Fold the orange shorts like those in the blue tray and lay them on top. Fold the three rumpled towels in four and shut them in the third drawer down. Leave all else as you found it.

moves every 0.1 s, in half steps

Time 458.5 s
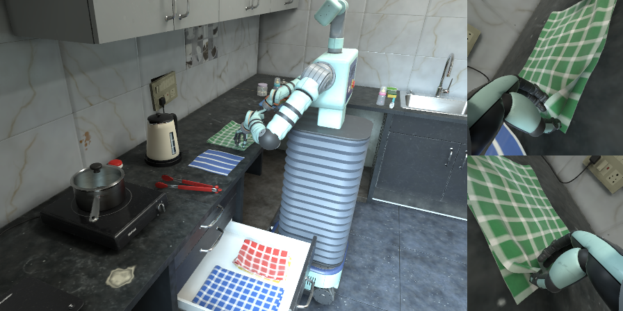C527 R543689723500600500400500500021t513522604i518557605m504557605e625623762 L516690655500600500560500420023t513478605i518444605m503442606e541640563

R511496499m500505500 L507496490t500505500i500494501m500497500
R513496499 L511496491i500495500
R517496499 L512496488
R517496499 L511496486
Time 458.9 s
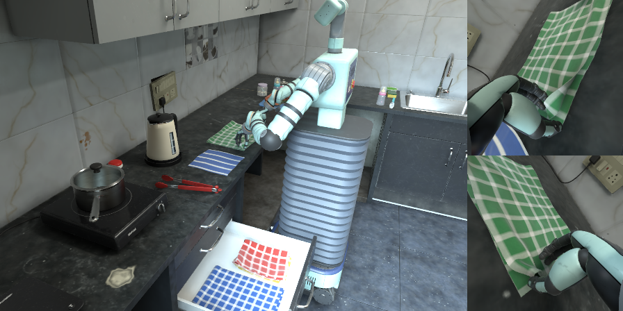C527 R545689724500600500400500500031t512517604i518561605m504561605e628622762 L518690653500600500560500420031t512483605i518439605m503439605e542640560

R516494497 L514494487
R515494500 L511494486
R512492501500498500500t500498500i500502500m500502500 L506492489t500502500i500498500m500498500
R505482502500490500500 L501482493500508500500
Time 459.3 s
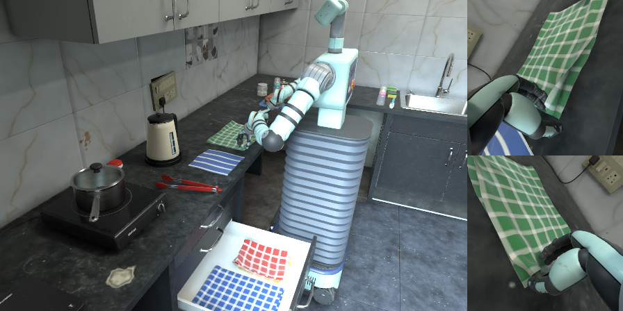C527 R548688723500600500400500499032t512517604i518562605m504562605e630621763 L520689650500600500560500420032t512483605i518438605m503438606e543640558

R500472504500482500500t500497500i500502500m500502500 L497470495500516500500
R499466507500480500500t500497500i500503500m500503500 L497460497500520500500t500503500i500498500m500497500
R500462504499478498500 L494458501500522500500
R505462502500474500500t500496500i500504500m500504500 L491460504500526500500t500505500i500496500m500495500
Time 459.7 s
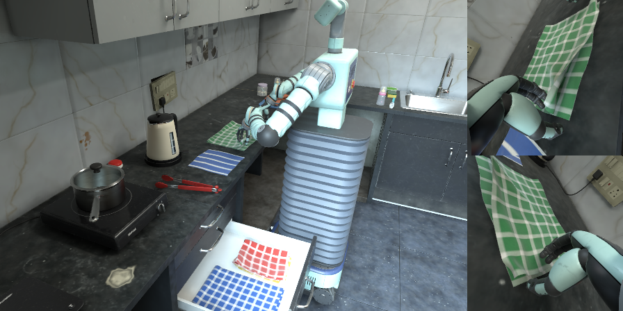C527 R548682725500600500401500484038t512514604i518565605m503565605e629613767 L519682650500600500548500412038t512486605i518435605m503435606e537633555

R512464501500472500500t500498500i500502500m500502500 L484464508500530500500t500502500i500498500m500498500
R516466501498470501500t500495500i500505500m500505500 L477466513499532498500t500505500i500495500m500495500
R520468500498470501500t500498500i500502500m500502500 L472466515499532498500t500502500i500498500m500498500
R522470499499470498500t500494500i500506500m500506500 L469468519502532499500t500506500i500494500m500494500
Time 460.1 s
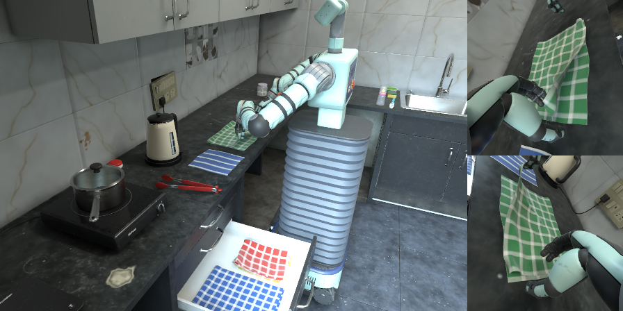C527 R551675725499600500407499463046t512510604i518569605m503569605e630602771 L514675652500600499526499403047t512490605i518431605m503431606e528623558

R521474497501470497500t500498500i500502500m500502500 L469472519502532499500t501502500i500499500m500498500
R518478496499470498500t501493500i500506500m500506500 L475478514500532500500t501507500i500494500m500493500
R514482498500472500500 L483482510500530500500
R508488498500482500500i500504500m500504500 L491488504500518500500
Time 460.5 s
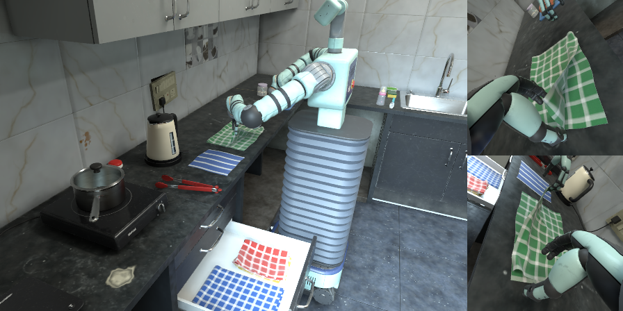C527 R555670725499600500418500443057t513504604i518575606m503575605e629593772 L508670656500600500502500400058t513496605i518425605m503425606e521616562

Rt500498500 L498494501
hold
hold
hold
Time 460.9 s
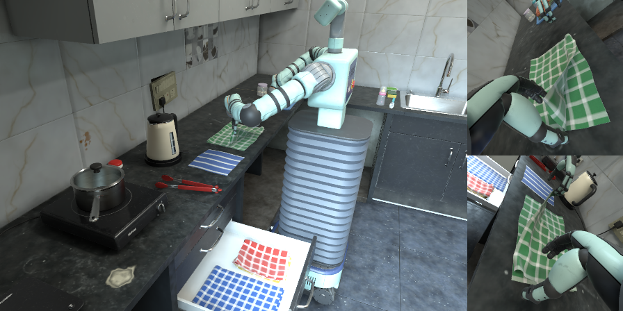C527 R555670725500600500420500440061t513502604i518576606m503576605e629592772 L508670656500600500499500400061t513498605i518424605m503423606e521616563

L511506491500498500500t500502500i500497500m500498500
L521514484500494500500t500504500i500496500m500497500
L528520478503494501500i500496500m500496500
L532524474503494501500t500503500
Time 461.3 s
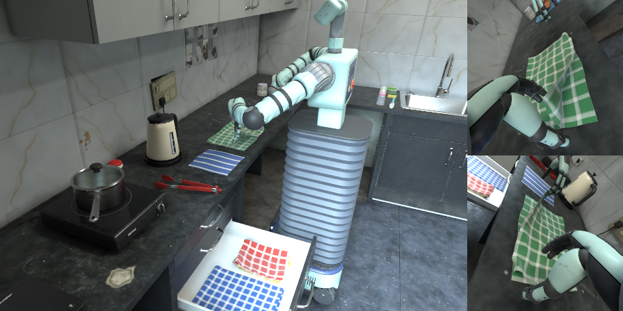C527 R555670725500600500420500440061t513502604i518576606m503576605e629592772 L512674653500600501503501400069t513501605i518420605m503420606e524618559

L534526473500494500500t500503500i500497500m500496500
L534528473499494498500t500503500i500497500
L528528476500494500500t500504500i500496500m500496500
L523524478500494500500
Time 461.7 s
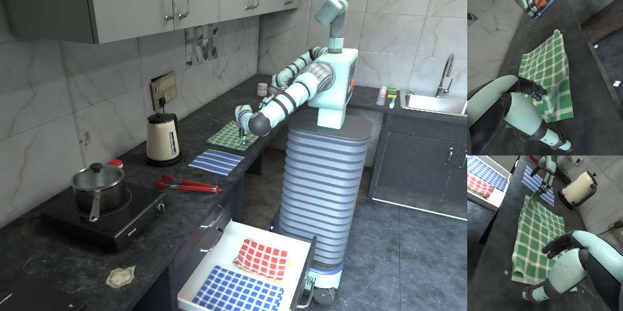C527 R555670725500600500420500441061t513502604i518576606m503576605e629592772 L518680647500600501508501400077t513506605i518415605m503416606e529621554

L519522480t500502500i500498500m500497500
L516520482500498500500t500502499i500498499m500497499
L513518485
L511518486t500502500i500498500m501497500
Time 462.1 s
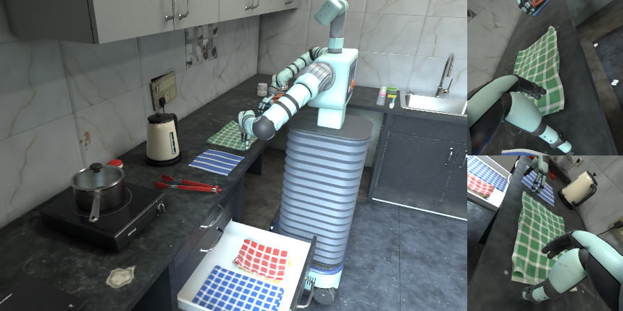C527 R555670725500600500420500441061t513502604i518576606m503576605e629592772 L521685644500600501509501400080t513508604i518415606m503413605e533624550

L509518487i500497499
L508516488t500502499i500496498m500498500
L507512490t500502499i500498499m500499500
L506508493
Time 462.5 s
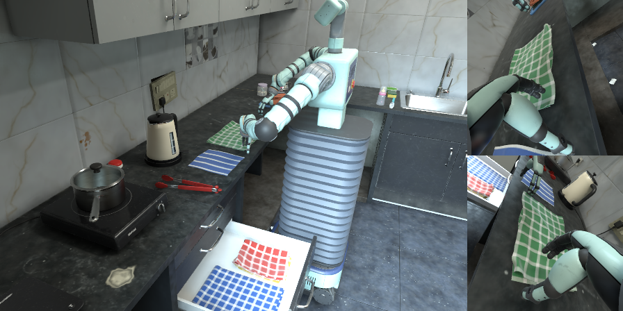C527 R555670725500600500420500441061t513502604i518576606m503576605e629592772 L523689641500600501509501400080t513510603i518411604m503411605e535625549

hold
L501500497
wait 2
L502496499
hold
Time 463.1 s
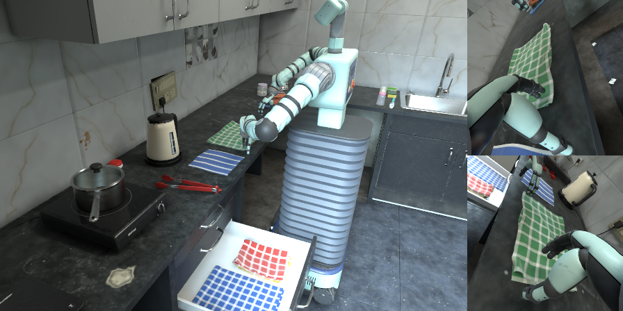C527 R555670725500600500420500441061t513502604i518576606m503576605e629592772 L523689641500600501509501400080t513510603i518411604m504410605e535625548

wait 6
Lt501499501i500499500
Lt515490503i500493497m500497500
Lt541466497i502483491m500488497
Lt549441482i503478486m500472490
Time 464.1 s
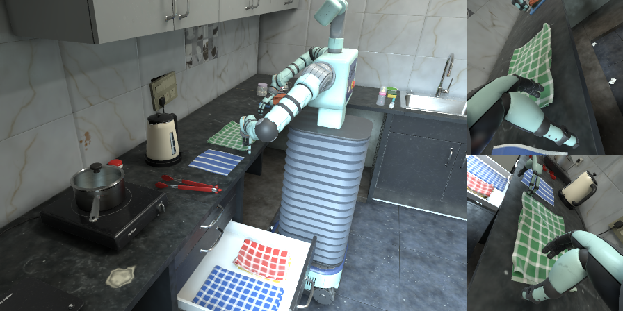C527 R555670725500600500420500441061t513502604i518576606m503576605e629592772 L523689641500600501509501400080t530501605i519404601m503406605e535625548

Lt531426465i504476481m500471487
Lt496431461m500479488
Lt482455473m500489491
Lt484480488m500494494
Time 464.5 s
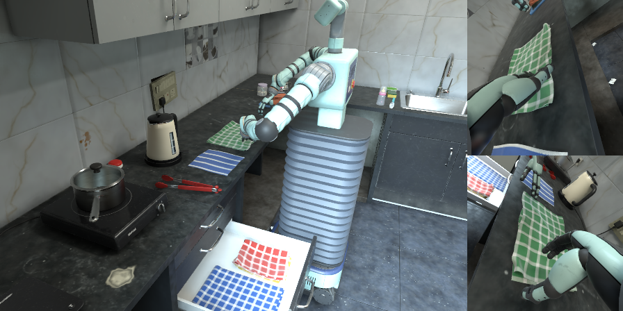C527 R555670725500600500420500441061t513502604i518576606m503576605e629592772 L523689641500600501509501400029t556420566i522381583m503377591e535625548

Lt492496499i501503503m500507505
Lt495506508i501510510m500549517
Lt491512513i502520516m501585495
Lt484516513i502519513m501578460
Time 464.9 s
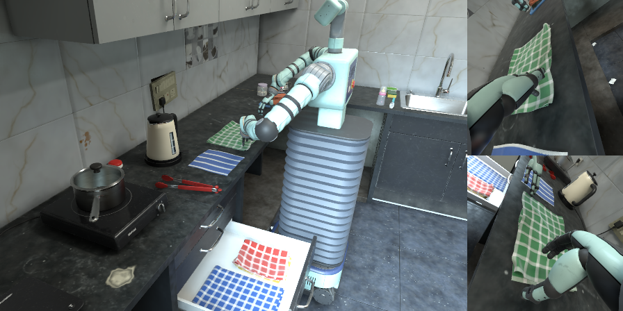C527 R555670725500600500420500441061t513502604i518576606m503576605e629592772 L523689641500600501509501400001t545420571i524390592m502423605e535625548

Lt483513508i501512507m502543449
Lt487506502i500509504
Lt495502499i499506503
Lt499503501m500500496
